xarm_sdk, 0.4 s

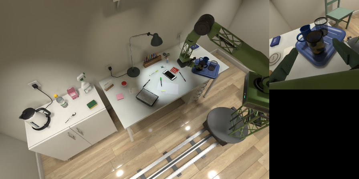R 630 -250 166, -60 -67 -44, -74 67 -1, 104. Base. Camera 683 1092 1415, 30 -48 -83, -90 -43 -7
arm.set_servo_cartesian([630.1, -250.2, 165.9, -179.2, -63.9, -132.6])
arm.set_gripper_position(850)
base.move(0.0, 0.0, 0.0)

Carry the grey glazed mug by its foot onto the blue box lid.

arm.set_servo_cartesian([639.3, -240.3, 188.6, -179.4, -64.1, -132.5])
base.move(0.1, 0.2, 0.0)
